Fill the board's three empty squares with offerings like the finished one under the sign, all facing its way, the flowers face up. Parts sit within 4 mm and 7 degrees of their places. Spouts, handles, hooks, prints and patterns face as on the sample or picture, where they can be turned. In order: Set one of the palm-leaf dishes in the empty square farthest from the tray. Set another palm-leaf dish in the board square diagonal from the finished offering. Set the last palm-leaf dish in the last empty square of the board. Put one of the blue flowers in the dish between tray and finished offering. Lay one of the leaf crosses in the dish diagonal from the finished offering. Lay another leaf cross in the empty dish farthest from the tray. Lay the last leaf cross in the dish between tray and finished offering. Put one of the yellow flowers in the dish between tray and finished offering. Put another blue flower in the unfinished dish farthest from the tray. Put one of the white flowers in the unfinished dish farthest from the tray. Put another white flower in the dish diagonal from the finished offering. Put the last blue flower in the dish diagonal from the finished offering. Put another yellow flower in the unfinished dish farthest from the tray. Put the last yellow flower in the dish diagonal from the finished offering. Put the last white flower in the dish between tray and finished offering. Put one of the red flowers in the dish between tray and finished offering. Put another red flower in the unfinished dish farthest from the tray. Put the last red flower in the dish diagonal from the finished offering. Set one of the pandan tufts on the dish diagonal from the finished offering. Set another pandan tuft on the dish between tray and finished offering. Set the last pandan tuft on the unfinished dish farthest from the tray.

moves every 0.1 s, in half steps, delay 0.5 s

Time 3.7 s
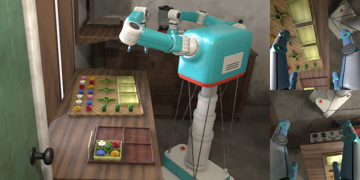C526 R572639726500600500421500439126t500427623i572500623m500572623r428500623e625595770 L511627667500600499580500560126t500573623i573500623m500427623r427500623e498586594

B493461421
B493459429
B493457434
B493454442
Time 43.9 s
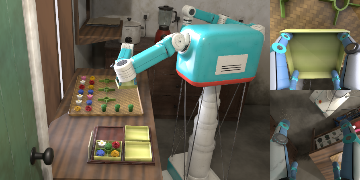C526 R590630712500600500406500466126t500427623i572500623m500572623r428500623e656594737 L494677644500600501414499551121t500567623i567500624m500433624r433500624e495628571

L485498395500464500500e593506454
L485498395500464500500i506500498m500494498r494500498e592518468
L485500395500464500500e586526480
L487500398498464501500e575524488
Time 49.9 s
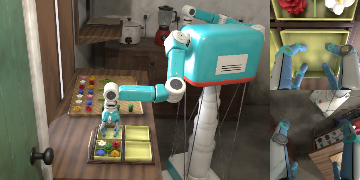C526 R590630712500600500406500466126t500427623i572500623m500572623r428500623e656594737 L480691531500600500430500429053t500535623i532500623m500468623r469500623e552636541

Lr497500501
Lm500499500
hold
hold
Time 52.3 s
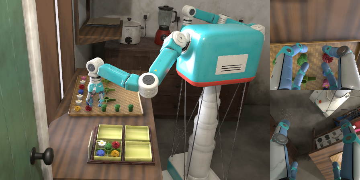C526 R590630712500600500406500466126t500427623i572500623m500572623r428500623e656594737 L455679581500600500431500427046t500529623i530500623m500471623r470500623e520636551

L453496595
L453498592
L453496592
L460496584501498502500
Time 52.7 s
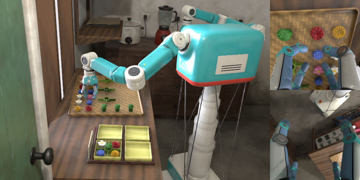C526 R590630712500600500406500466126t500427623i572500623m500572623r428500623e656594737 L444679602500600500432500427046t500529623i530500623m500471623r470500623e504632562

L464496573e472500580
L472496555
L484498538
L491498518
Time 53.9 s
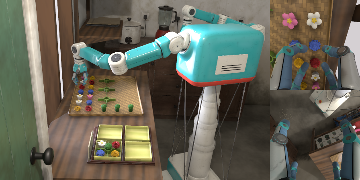C526 R590630712500600500406500466126t500427623i572500623m500572623r428500623e656594737 L425679641500600500433500425046t500529623i530500623m500471623r470500623e484629600

L500532500501514502500
L499540498
L500536500
L500526500500500500500
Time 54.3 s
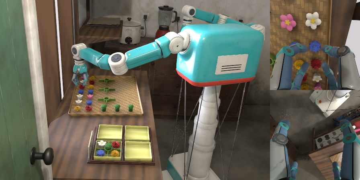C526 R590630712500600500406500466126t500427623i572500623m500572623r428500623e656594737 L425681641500600500429500430046t500529623i530500623m500471623r470500623e484630600

L502514499
hold
hold
hold
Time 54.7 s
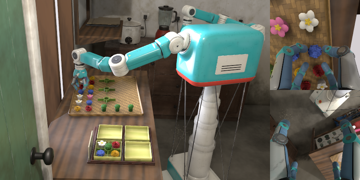C526 R590630712500600500406500466126t500427623i572500623m500572623r428500623e656594737 L425689641500600500423500437046t500529623i530500623m500471623r470500623e485632601

Lt500495500i496500500m500505500r505500500
hold
Lt500495500i496500500m500505500r505500500
Lt500495500i496500500m500505500r505500500
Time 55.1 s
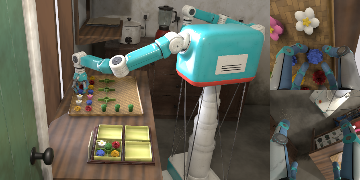C526 R590630712500600500406500466126t500427623i572500623m500572623r428500623e656594737 L425693641500600500422500437046t500529623i530500623m500471623r470500623e485634602

Lt500495500i496500500m500505500r505500500
Lt500495500i496500500m500505500r505500500
Lt500501500i498500500m500501500r505500500
Lt500497499i497500499m500505498r504500498
L499490498
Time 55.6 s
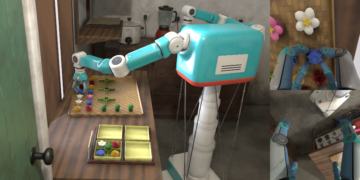C526 R590630712500600500406500466126t500427623i572500623m500572623r428500623e656594737 L425693641500600500422500437036t500524623i526500623m500475623r475500623e485634602

L501470497m500504498r503500498
L504450491500502500500
L512440471500510500500e501482459
L521444446500520500500i497500499e510482434
L532462418500528500500e522484409
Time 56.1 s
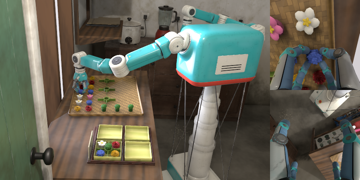C526 R590630712500600500406500466126t500427623i572500623m500572623r428500623e656594737 L425693641500600500422500437031t500522623i524500623m500477624r478500624e485634602

L539478403500536500500e535486398
L541490397500538500500e544490403
L541498397500538500500
L541502397500538500500
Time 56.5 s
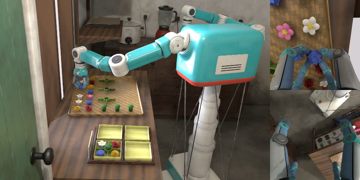C526 R590630713500600500406500466126t500427623i572500623m500572623r428500623e656594737 L426683637500600500419500441030t500521623i524500623m500478623r478500623e485631597

L541500397500536500500
L541498397500536500500
L541500397498538501500
L541500397498538501500e563490440
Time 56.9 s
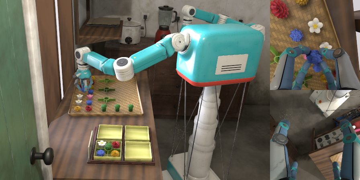C526 R590630712500600500406500466126t500427623i572500623m500572623r428500623e656594737 L435679616499600500407500464030t500521623i524500623m500478623r478500623e492627576

L541500397500538500500
L541500397500538500500e566498454
L541498397498538501500e568518467
L541500397498538501500e567526474
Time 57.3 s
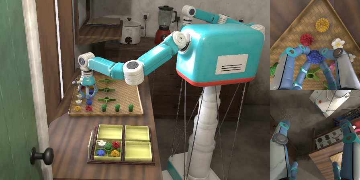C526 R590630712500600500406500466126t500427623i572500623m500572623r428500623e656594737 L444679594500600501400500492030t500521623i524500623m500478623r478500623e504624558

L540500400500538500500e562516476
L541500397500538500500e558512481
L541500397498538501500e554516487
L541502397498540501500e548510488
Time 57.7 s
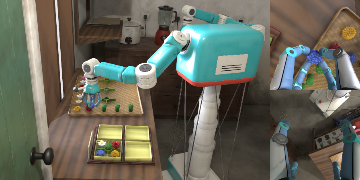C526 R590630712500600500406500466126t500427623i572500623m500572623r428500623e656594737 L453679571500600500402500521030t500521623i524500623m500478623r478500623e518622546

L539502403500538500500e538506491
L534502414500532500500e531504495
L527506431498524501500e522500495
L519510450498512501500e512502498
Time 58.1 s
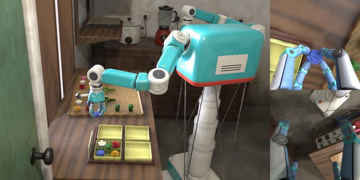C526 R590630712500600500406500466126t500427623i572500623m500572623r428500623e656594737 L462679549500600500412500547030t500521623i524500623m500478623r478500623e532627541

L513508468e505508502
L504504487e502508504
hold
hold
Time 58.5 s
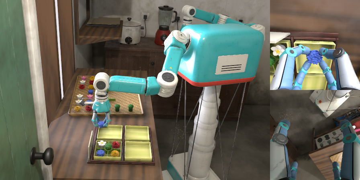C526 R590630712500600500406500466126t500427623i572500623m500572623r428500623e656594737 L470680529500600501427499568030t500521623i524500623m500478623r478500623e541628539

hold
hold
L503506501
L504516500
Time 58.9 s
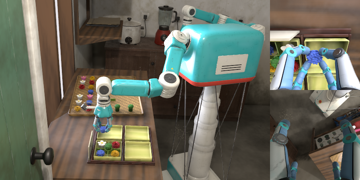C526 R590630712500600500406500466126t500427623i572500623m500572623r428500623e656594737 L472681523500600500429499570030t500521623i524500623m500478623r478500623e543629539

L503524501
L500528500
L500524500
L500518500
hold
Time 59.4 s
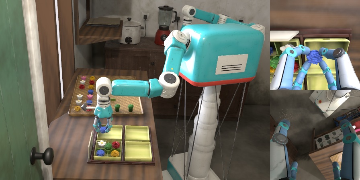C526 R590630712500600500406500466126t500427623i572500623m500572623r428500623e656594737 L472683523500600500429500570030t500521623i524500623m500478623r478500623e543630539

hold
L502498499
hold
Lm500502500r502500500
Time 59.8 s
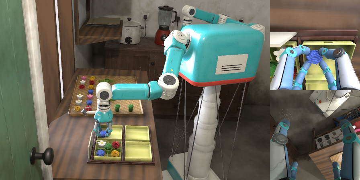C526 R590630712500600500406500466126t500427623i572500623m500572623r428500623e656594737 L472688524500600500429500570030t500521623i524500623m500478623r478500623e543632540

Lt500499500i499500500m500501500r501500500
Lt500501500i501500500m500499500r499500500
Lt500503500i503500500m500498500r498500500
Lt500503500i503500500m500497500r497500500
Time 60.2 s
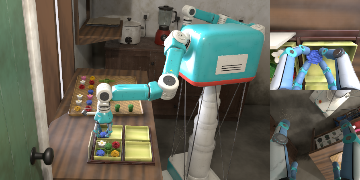C526 R590630712500600500406500466126t500427623i572500623m500572623r428500623e656594737 L473689524500600500429500570030t500521623i524500623m500478623r478500623e543632540

hold
Lt500503500i499500500m500499500
Lt500502500i499500500
L500494500
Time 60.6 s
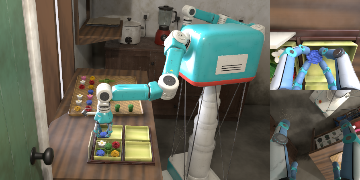C526 R590630712500600500406500466126t500427623i572500623m500572623r428500623e656594737 L473689524500600500429500570031t500522624i525500623m500477623r477500623e543632540

L500478500
L500462504
L498462530e505496497
L496470561e504508503
L496482583e501516506
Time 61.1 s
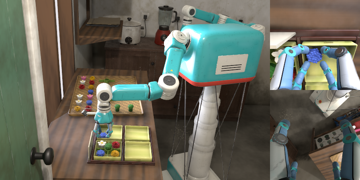C526 R590630712500600500406500466126t500427623i572500623m500572623r428500623e656594737 L473689524500600500429500570037t500526624i526500623m500475623r475500623e543632540

L496490595502498499500e497520511
L496494599502496499500e490524515
L494496600e483524516
L494498600500498500500e478524518
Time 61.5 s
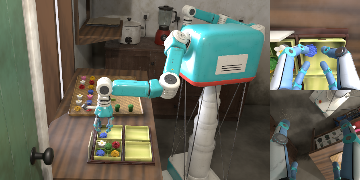C526 R590630712500600500406500466126t500427623i572500623m500572623r428500623e656594737 L472683528499600500429500570038t500526624i526500623m500475623r475500623e544631539

L494498600e473524521
L493498599502498499500e467524524
L495496598502498499500e462510518
L494496600500498500500e457498513
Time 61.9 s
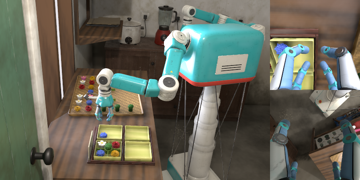C526 R590630712500600500406500466126t500427623i572500623m500572623r428500623e656594737 L471681549500600500428500569038t500526624i526500623m500475623r475500623e543635542

L494496600500498500500e451492514
L494496600502498499500e445486515
L496498599502498499500e439476516
L495498598e437484526
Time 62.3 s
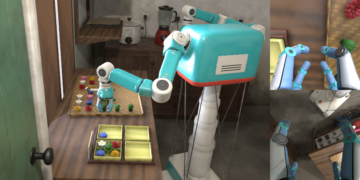C526 R590630712500600500406500466126t500427623i572500623m500572623r428500623e656594737 L470681571500600500427499568038t500526624i526500623m500475623r475500623e538640546

L495496598500498500500e434482533
L495496586500496500500e442488535
L495496573
L497498554
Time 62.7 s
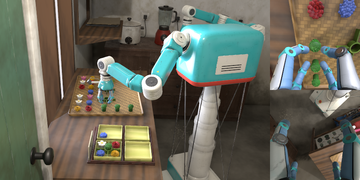C526 R590630712500600500406500466126t500427623i572500623m500572623r428500623e656594737 L468681593500600500426500567038t500526624i526500623m500475623r475500623e527638549

L499498537
L500498518
hold
hold
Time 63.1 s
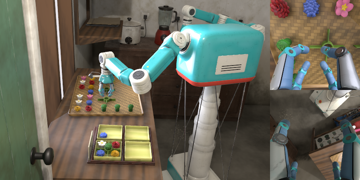C526 R590630712500600500406500466126t500427623i572500623m500572623r428500623e656594737 L467681613500600500424500565038t500526624i526500623m500475623r475500623e513634556

L503518501t500503500i503500500m500496500r496500500
L502540504t500504500i504500500m500495500
L502548504r496500500
L500544500
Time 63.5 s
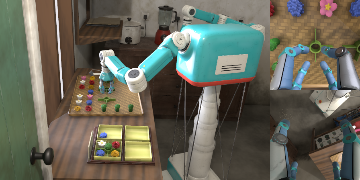C526 R590630712500600500406500466126t500427623i572500623m500572623r428500623e656594737 L466681620499600500424500565038t500526624i526500623m500475623r475500623e508635561

L500534500
L500524500
L502512499
hold
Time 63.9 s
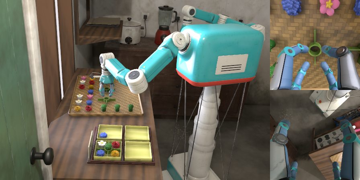C526 R590630712500600500406500466126t500427623i572500623m500572623r428500623e656594737 L467687621500600500424500565044t500529624i528500623m500472623r472500623e508637562

hold
hold
L499498498t500494500i495500500m500505500r506500500
hold
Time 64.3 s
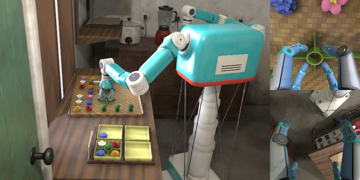C526 R590630712500600500406500466126t500427623i572500623m500572623r428500623e656594737 L467694621500600500424500565046t500530624i530500623m500470623r470500623e510640563

Lt500494500i495500500m500505500
Lt500494500i495500500m500505500r506500500
Lt500494500i495500500m500505500r506500500
Lt500498500i495500500m500501500r506500500
Lt500496498i496500498m500505498r505500498
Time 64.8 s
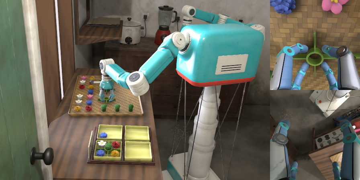C526 R590630712500600500406500466126t500427623i572500623m500572623r428500623e656594737 L467694620499600500424500565042t500527624i528500623m500472623r472500623e510640562

Lt500494497i493500497m500509496r508500496
L502488499r507500496
L502466499m500508497
L504448491t500495498
L512438476m500507498e509480477
L524446451e531482461
